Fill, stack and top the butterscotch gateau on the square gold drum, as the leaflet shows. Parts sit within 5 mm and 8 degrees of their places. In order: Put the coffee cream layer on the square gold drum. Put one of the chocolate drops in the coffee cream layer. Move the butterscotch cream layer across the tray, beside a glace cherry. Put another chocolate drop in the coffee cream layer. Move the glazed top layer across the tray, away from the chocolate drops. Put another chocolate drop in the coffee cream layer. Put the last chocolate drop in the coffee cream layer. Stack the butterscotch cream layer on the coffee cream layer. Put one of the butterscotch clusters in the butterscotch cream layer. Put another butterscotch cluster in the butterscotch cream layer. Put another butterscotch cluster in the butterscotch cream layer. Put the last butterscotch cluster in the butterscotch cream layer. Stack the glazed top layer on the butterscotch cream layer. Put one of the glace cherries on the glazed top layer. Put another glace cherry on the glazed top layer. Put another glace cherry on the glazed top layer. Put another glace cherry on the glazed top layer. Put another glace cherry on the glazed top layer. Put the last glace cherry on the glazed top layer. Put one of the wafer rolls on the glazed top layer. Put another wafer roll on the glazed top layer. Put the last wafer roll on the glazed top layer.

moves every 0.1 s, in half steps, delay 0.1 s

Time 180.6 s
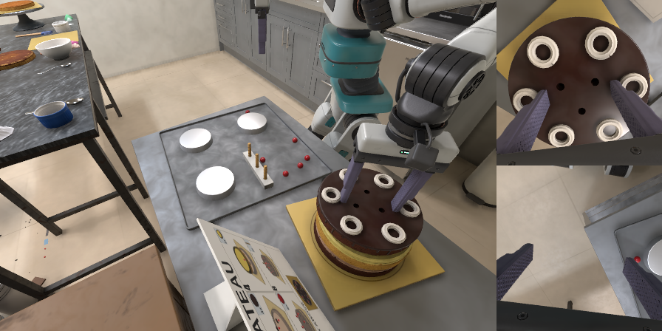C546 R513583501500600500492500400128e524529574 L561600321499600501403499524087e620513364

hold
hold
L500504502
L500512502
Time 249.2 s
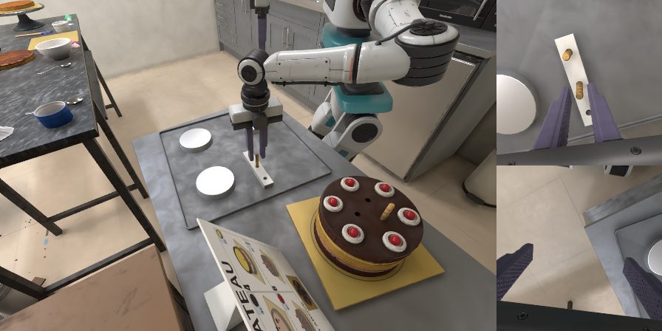C546 R513583501500600500492500400128e524529574 L503620379500600500596500526024e574540355

hold
hold
L500500500500500500486
hold
hold
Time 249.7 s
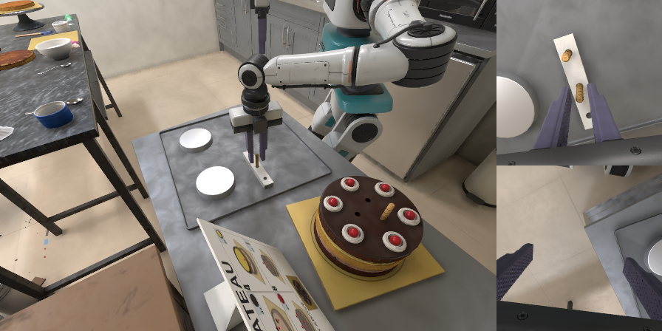C546 R513583501500600500492500400128e524529574 L503621379500600500596500526024e574540355

hold
hold
hold
L500482500
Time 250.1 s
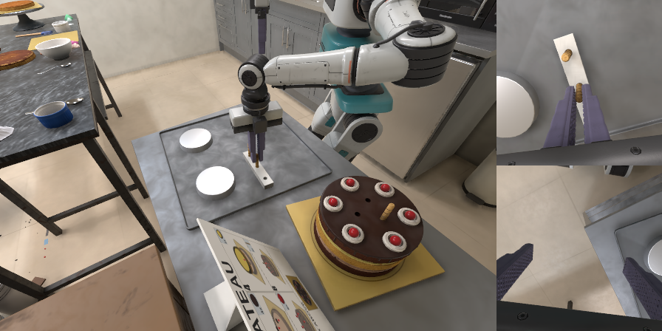C546 R513583501500600500492500400128e524529574 L504621379500600500596500526010e574540355

L500466500
L500460500
L500464500
L500478500
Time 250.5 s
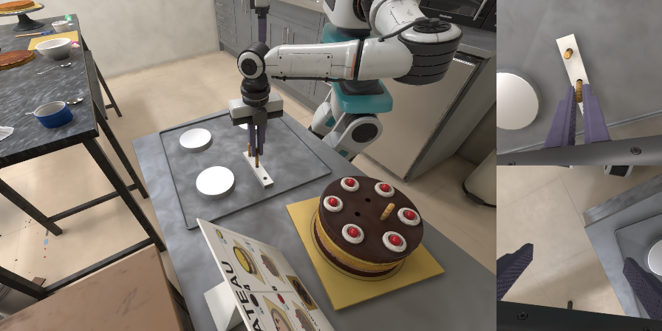C546 R513583501500600500492500400128e524529574 L503613379499600500596501526010e575539355

hold
L500500500
hold
L502500498
L510494489
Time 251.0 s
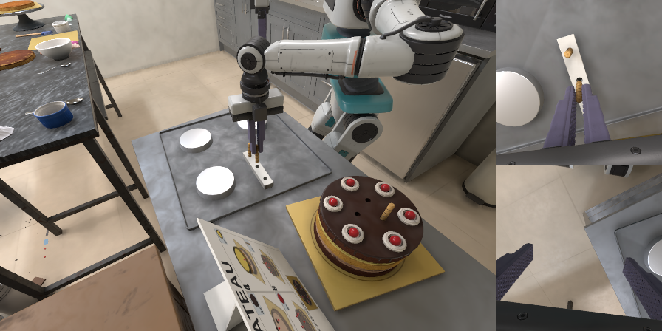C546 R513583501500600500492500400128e524529574 L504612379500600500596500526010e575538355

L522486475
L541472451
L560460432
L572454419e587452502
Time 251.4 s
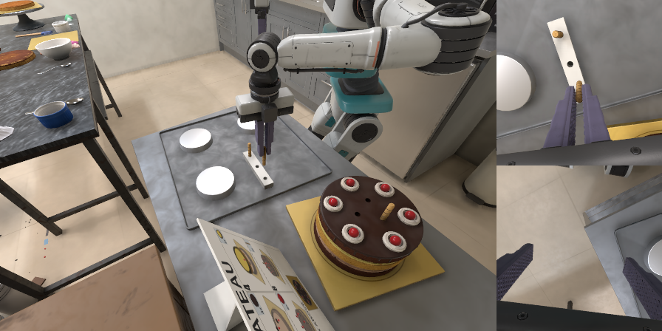C546 R513583501500600500492500400128e524529574 L514605366499600500596501526010e586531354

L575452414e586462508
L575450412
L577450412
L577450412500500498500
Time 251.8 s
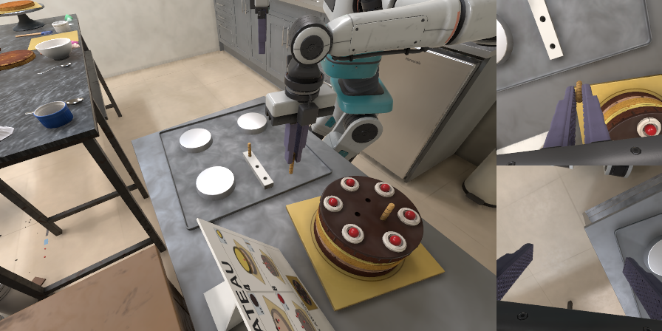C546 R513583501500600500492500400128e524529574 L529595349499600501596501526010e605522357

L575450412
L575452412
L575456414
L572476419e525498510
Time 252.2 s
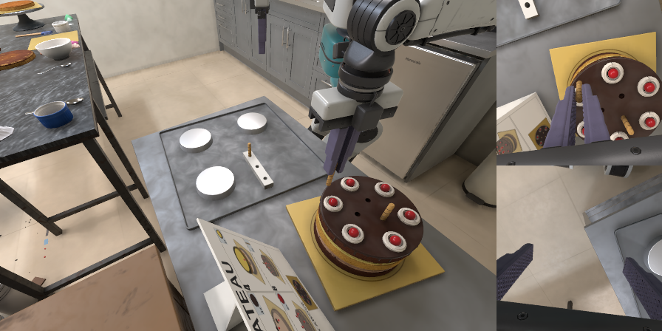C546 R513583501500600500492500400128e524529574 L546585329499600501596500526010e615518361

L563500428
L537520455
L512530486
L500522500
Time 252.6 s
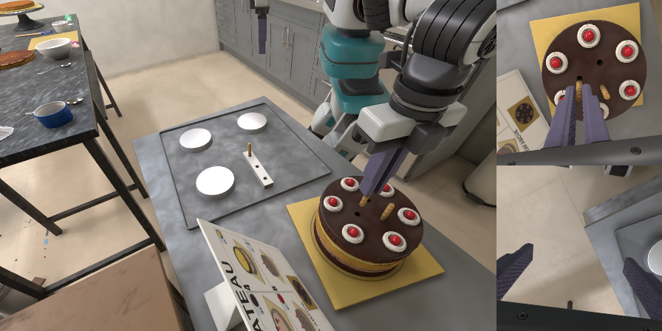C546 R513583501500600500492500400128e524529574 L555588319500600501597500526010e617519361

hold
hold
L500500500
L500502500
L500516498
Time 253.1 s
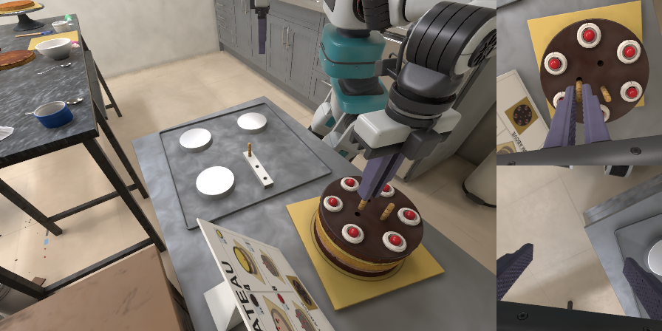C546 R513583501500600500492500400128e524529574 L555589319500600501596500526010e617519361

L500528498
L500524498
L500516500
L500518500
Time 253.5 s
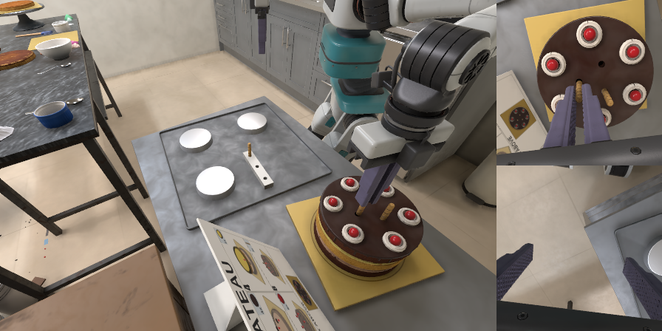C546 R513583501500600500492500400128e524529574 L555594319500600501596500526010e617520361

L500522500
L498520500
L500516500
L500510500
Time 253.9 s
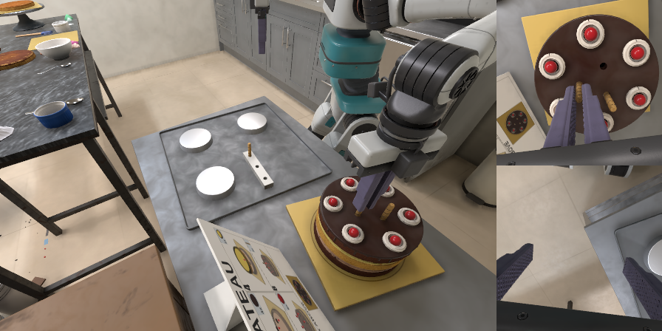C546 R513583501500600500492500400128e524529574 L555598319500600501596500526010e617521361

hold
hold
hold
L500500500500500500514
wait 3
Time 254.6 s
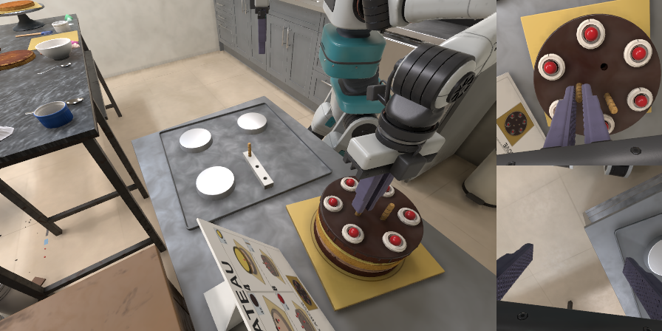C546 R513583501500600500492500400128e524529574 L555599319500600501596500526020e617521361

hold
hold
hold
hold
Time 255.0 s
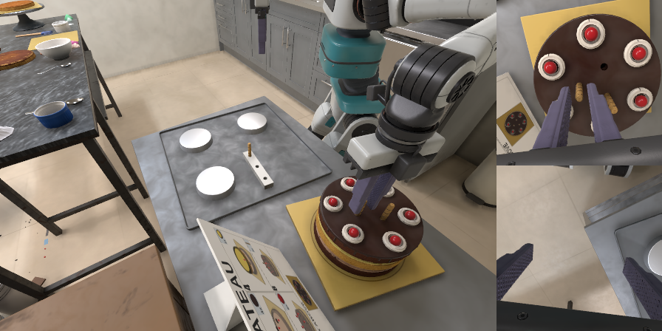C546 R513583501500600500492500400128e524529574 L555599319500600501596500526024e617521361

hold
hold
hold
hold
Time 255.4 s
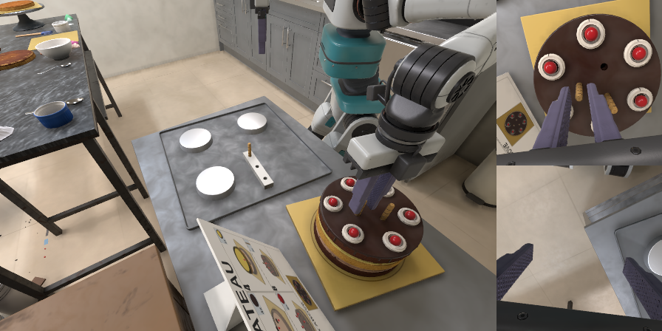C546 R513583501500600500492500400128e524529574 L555599319500600501596500526024e617521361

hold
hold
L500484500
L497466504
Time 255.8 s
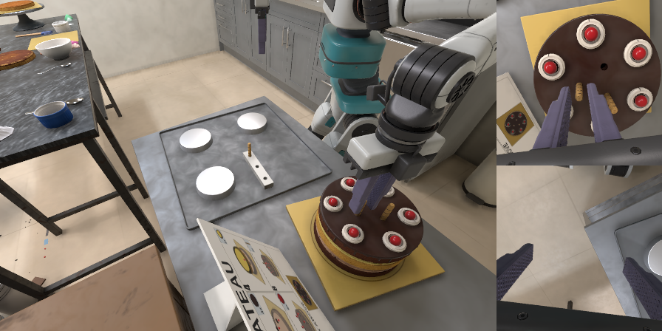C546 R513583501500600500492500400128e524529574 L555597319500600501596500526024e617520361

L483456522e498496500
L465458545e492498497
L444484569e485500494
L431516589e471506488
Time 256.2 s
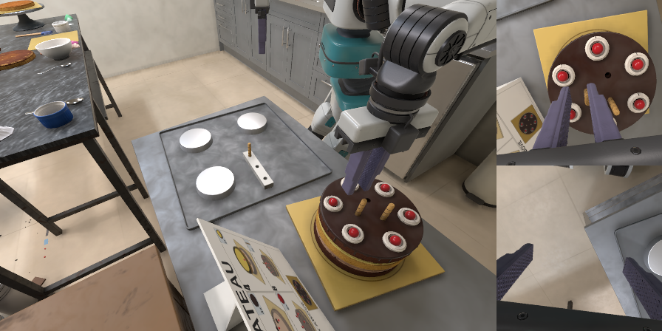C546 R513583501500600500492500400128e524529574 L548590328500600500596500526024e615520360

L423530596
L423530596
L422528596
L421528598
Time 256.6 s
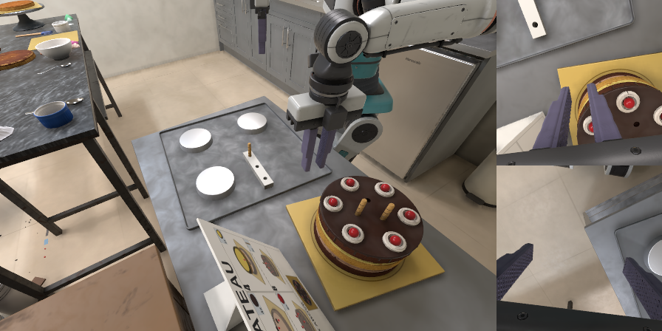C546 R513583501500600500492500400128e524529574 L530596350500600500596500526024e605522357

L423528596
L423528596
L423530596
L423530596
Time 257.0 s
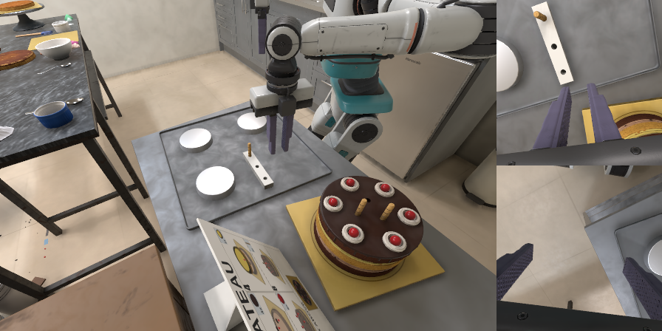C546 R513583501500600500492500400128e524529574 L513603372500600500596500526024e586532354

L426526592
L434524581
L451518560
L471510536500500500500
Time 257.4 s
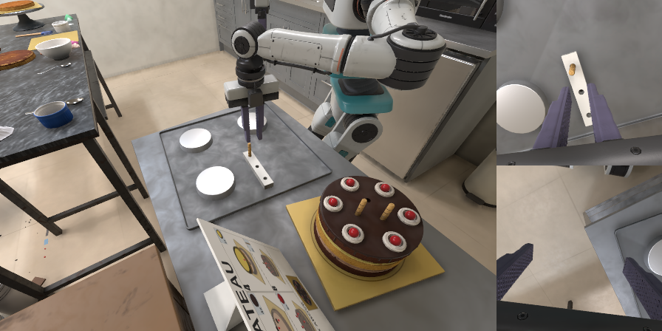C546 R513583501500600500492500400128e524529574 L499608389500600500596499526024e567543357

L488504516
hold
hold
hold
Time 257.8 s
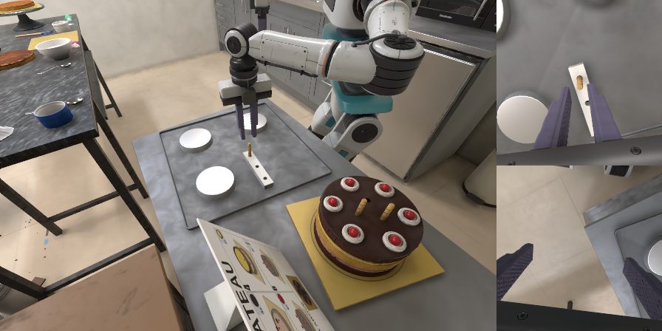C546 R513583501500600500492500400128e524529574 L498609392501600500596499527024e564545358

L500510500
L500522500
L502532500
L502538500
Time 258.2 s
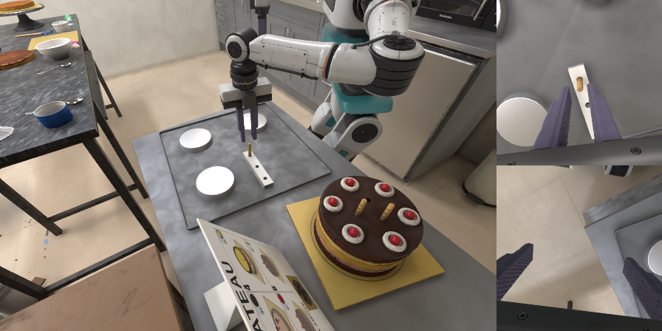C546 R513583501500600500492500400128e524529574 L498613392501600500596499526024e565545358

L500536500500500502500
L500530500
L502522500
L500518500
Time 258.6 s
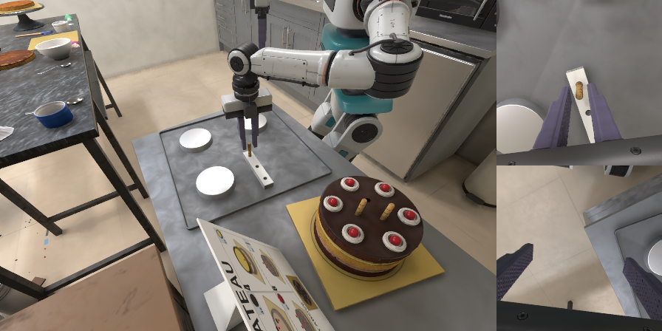C546 R513583501500600500492500400128e524529574 L498620392500600500596500526024e565546358

L500510500
hold
hold
L500500500500500500486
hold
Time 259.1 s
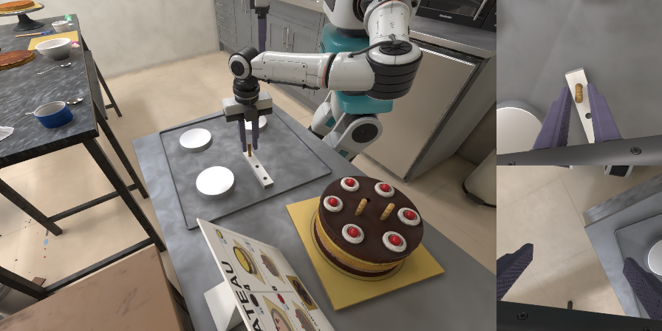C546 R513583501500600500492500400128e524529574 L498621392500600500596500526024e565547358

hold
hold
hold
hold
L500482500
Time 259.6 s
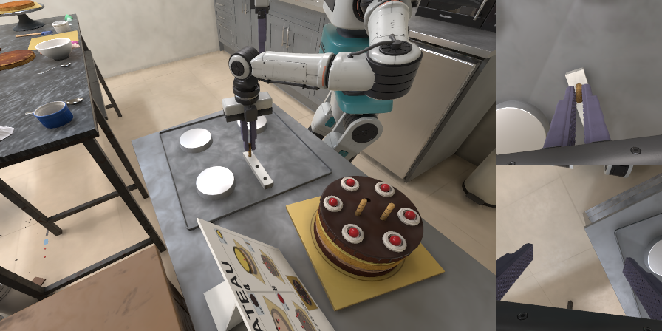C546 R513583501500600500492500400128e524529574 L498621392500600500596500526010e565547358

L500466500
L500460498
L500464500
L500478500
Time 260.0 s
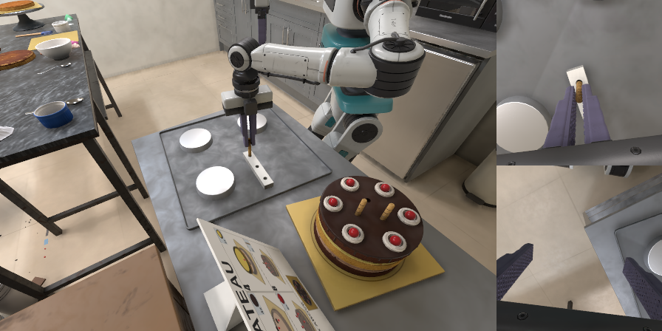C546 R513583501500600500492500400128e524529574 L498614391500600500596500526010e565545357

hold
hold
hold
L509496491
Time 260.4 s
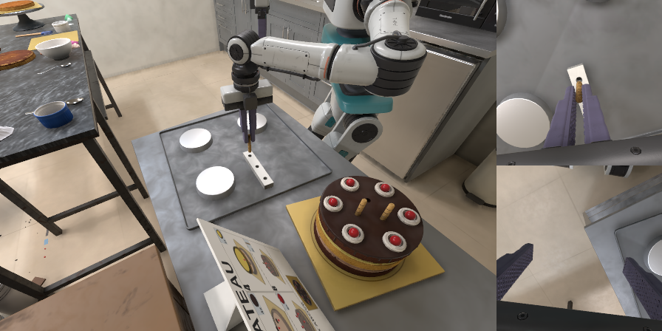C546 R513583501500600500492500400128e524529574 L498612391500600500596500526010e565545357

L525488477
L547476456
L566466437
L577460426
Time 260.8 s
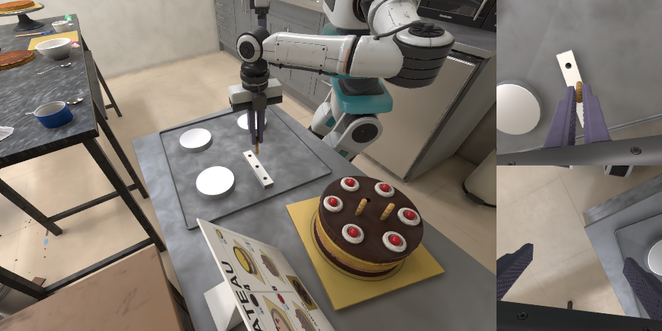C546 R513583501500600500492500400128e524529574 L508608382500600500596500526010e578537354

L582458423e601438498
L584458421e600448508
L582456419e599456516
L584456419
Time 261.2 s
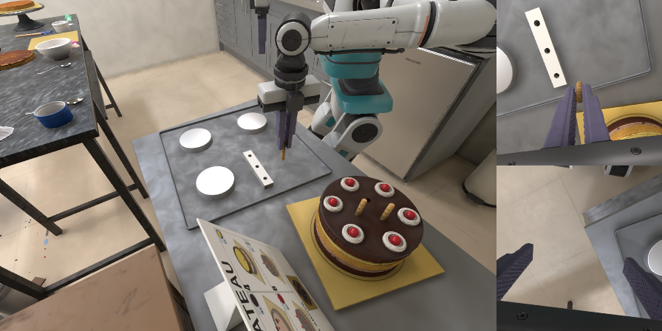C546 R513583501500600500492500400128e524529574 L528597362499600500596501526010e601524356

L584458419
L584458419
L582458419
L582458419500500498500e555492526
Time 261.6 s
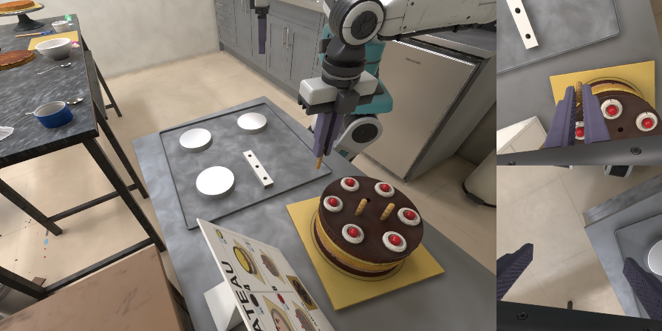C546 R513583501500600500492500400128e524529574 L545588346499600501596501526010e619517362

L582462421
L577484426
L566508437
L538524461
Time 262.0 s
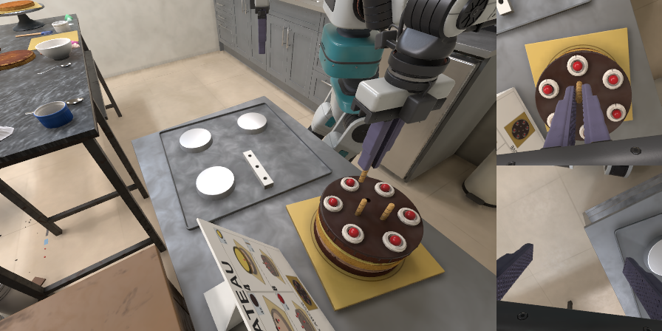C546 R513583501500600500492500400128e524529574 L562584330499600501596500526010e627517367

L512530486
L502520498
hold
hold
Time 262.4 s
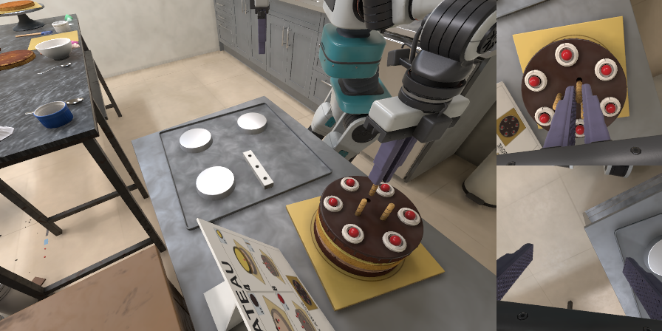C546 R513583501500600500492500400128e524529574 L564589328500600501597500526010e627517367

hold
L498516498
L498528498
L500526498
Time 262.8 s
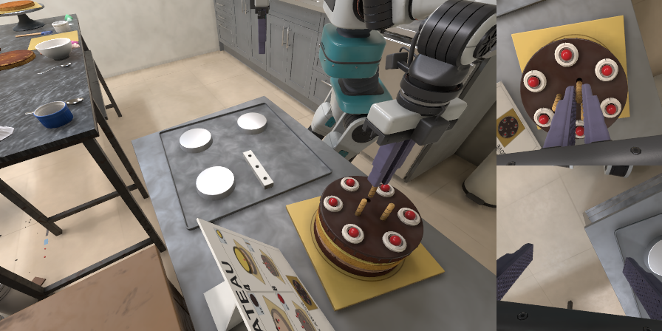C546 R513583501500600500492500400128e524529574 L563592328500600501596500526010e627518367

L500518500
L500516500
L500520500
L500522500e502512498
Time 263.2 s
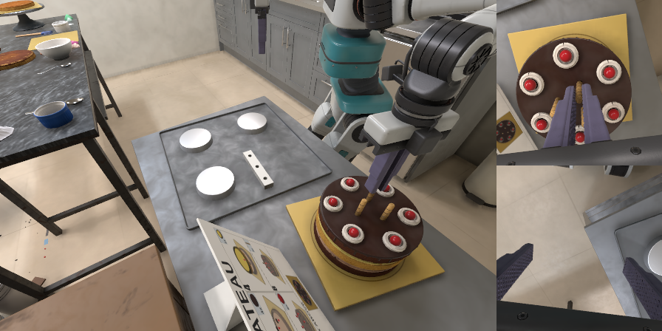C546 R513583501500600500492500400128e524529574 L564596328500600501596500526010e627519366

L500518500
hold
L500502500
hold
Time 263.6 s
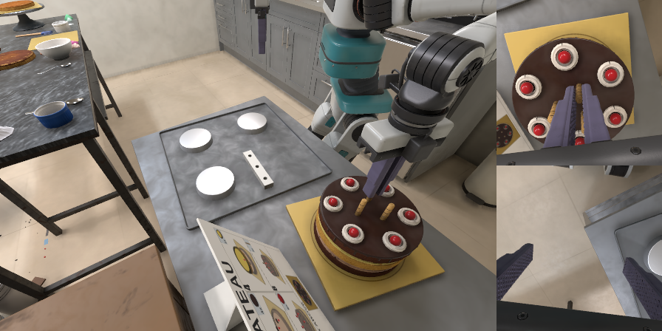C546 R513583501500600500492500400128e524529574 L563599328500600501596500526010e627520366

hold
hold
L500500500500500500514
hold
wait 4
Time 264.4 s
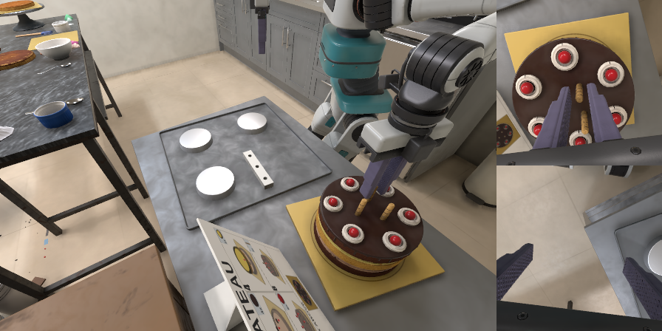C546 R513583501500600500492500400128e524529574 L563599328500600501596500526024e627520366

hold
hold
hold
hold
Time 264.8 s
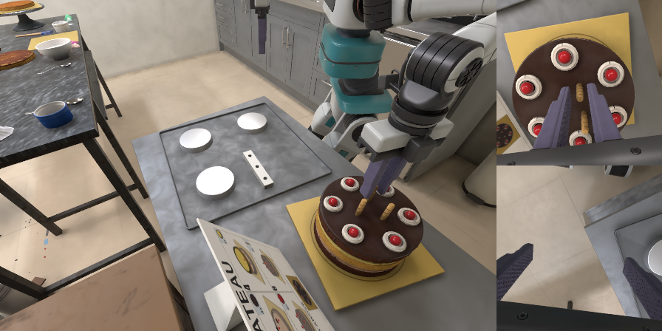C546 R513583501500600500492500400128e524529574 L563599328500600501596500526024e627520366

L500486500
L500470502
L500448512
L500434530500500500540
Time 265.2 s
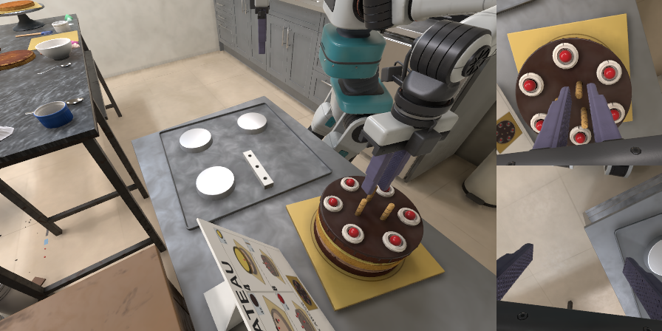C546 R513583501500600500492500400128e524529574 L563592329500600501596500526024e628518367

L499446564500500500540
L498464595500500500540e529488524
L499472607500500500540e532492527
L498476609502500500540e525492524
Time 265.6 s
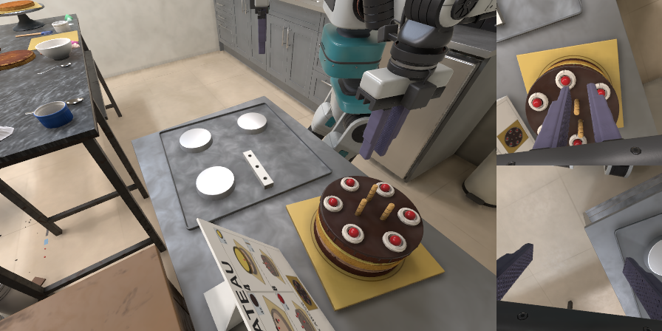C546 R513583501500600500492500400128e524529574 L563582347500600499596500526041e634515373

L498478601502500500540e518498517
L497480589504498501540e512518504
L499486564504498499540e505524495
L499494538502500498540
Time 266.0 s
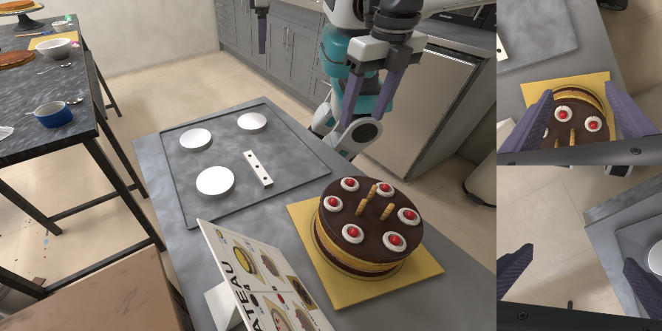C546 R513583501500600500492500400128e524529574 L563578366500600500596500527094e637517374

L497498518502502500534
hold
L500500502
hold
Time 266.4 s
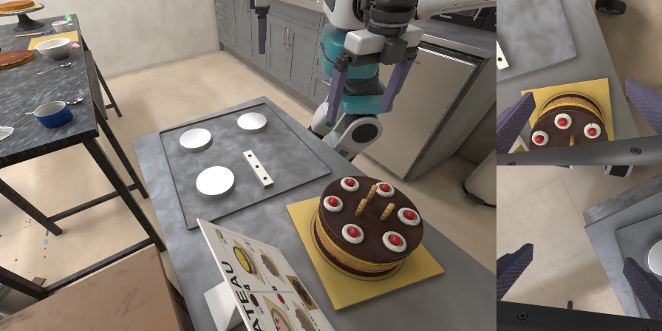C546 R513583501500600500492500400128e524529574 L563577369500600500597500526128e637517374

hold
hold
hold
hold
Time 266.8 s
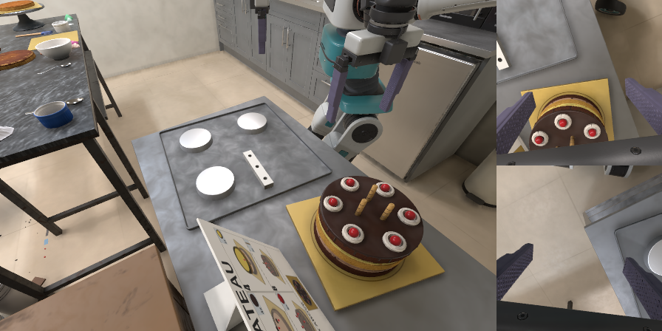C546 R513583501500600500492500400128e524529574 L563577369500600501596500526128e637517374

hold
hold
hold
hold
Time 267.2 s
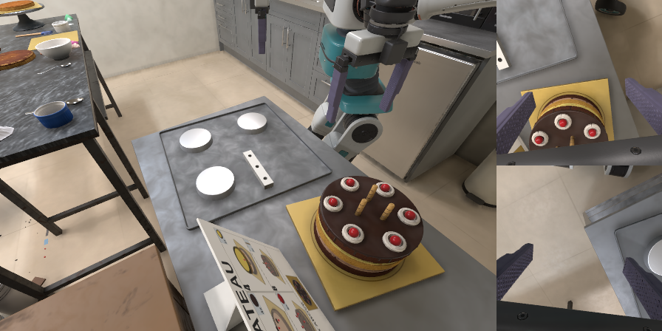C546 R513583501500600500492500400128e524529574 L563577369500600501596500526128e637517374

done
